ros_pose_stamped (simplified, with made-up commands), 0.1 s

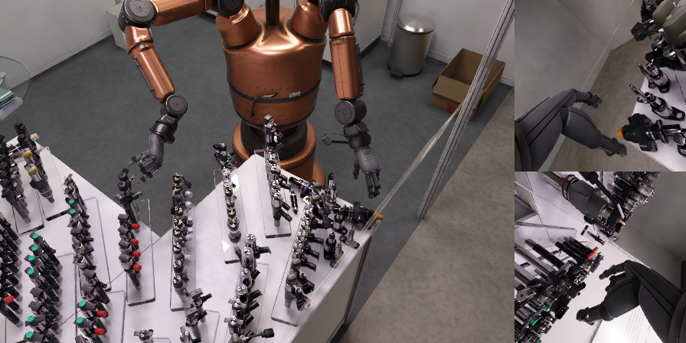R 607 -466 992, 38 -86 -33, 91 41 -1, 43, tips 13 1 105, 13 77 105, 5 37 62, -8 34 55. L 679 178 919, 17 5 -98, -94 -28 -17, 78, tips 12 6 104, 20 -85 105, 6 -84 105, -8 -34 55. Camera 1441 -177 1884, -66 4 -75, 10 99 -3
right_pose: {position: {x: 0.6066, y: -0.4656, z: 0.9918}, orientation: {x: 0.443, y: 0.685, z: -0.317, w: 0.483}}
right_gripper: {position: 0.0432}
right_thumb: {thumb_x: 0.0128, thumb_y: 0.0012, thumb_z: 0.1047}
right_index: {index_x: 0.0127, index_y: 0.0773, index_z: 0.1052}
right_middle: {middle_x: 0.0051, middle_y: 0.0366, middle_z: 0.0620}
right_ring: {ring_x: -0.0084, ring_y: 0.0336, ring_z: 0.0550}
left_pose: {position: {x: 0.6786, y: 0.1777, z: 0.9195}, orientation: {x: -0.799, y: 0.595, z: -0.052, w: 0.071}}
left_gripper: {position: 0.0779}
left_thumb: {thumb_x: 0.0121, thumb_y: 0.0060, thumb_z: 0.1042}
left_index: {index_x: 0.0195, index_y: -0.0846, index_z: 0.1054}
left_middle: {middle_x: 0.0056, middle_y: -0.0844, middle_z: 0.1052}
left_ring: {ring_x: -0.0084, ring_y: -0.0338, ring_z: 0.0551}

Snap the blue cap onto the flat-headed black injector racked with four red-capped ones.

right_pose: {position: {x: 0.6132, y: -0.4650, z: 0.9936}, orientation: {x: 0.507, y: 0.673, z: -0.299, w: 0.447}}
right_gripper: {position: 0.0427}
right_thumb: {thumb_x: 0.0128, thumb_y: 0.0009, thumb_z: 0.1043}
right_index: {index_x: 0.0128, index_y: 0.0777, index_z: 0.1051}
right_middle: {middle_x: 0.0051, middle_y: 0.0367, middle_z: 0.0620}
right_ring: {ring_x: -0.0084, ring_y: 0.0339, ring_z: 0.0545}
left_pose: {position: {x: 0.6786, y: 0.1776, z: 0.9197}, orientation: {x: -0.799, y: 0.595, z: -0.052, w: 0.071}}
left_gripper: {position: 0.0783}
left_thumb: {thumb_x: 0.0116, thumb_y: 0.0063, thumb_z: 0.1044}
left_index: {index_x: 0.0188, index_y: -0.0848, index_z: 0.1054}
left_middle: {middle_x: 0.0056, middle_y: -0.0843, middle_z: 0.1052}
left_ring: {ring_x: -0.0084, ring_y: -0.0337, ring_z: 0.0548}
